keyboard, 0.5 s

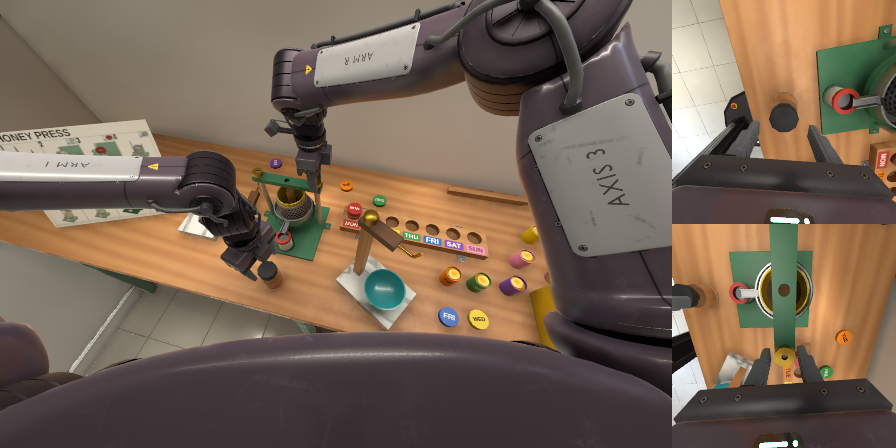R -55 442 420, 0 100 0, 16 0 99, 37. L -183 524 223, 0 100 0, 48 0 88, 69. Base. Camera 657, 0 84 54, 100 0 0

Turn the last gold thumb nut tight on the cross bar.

R> x37
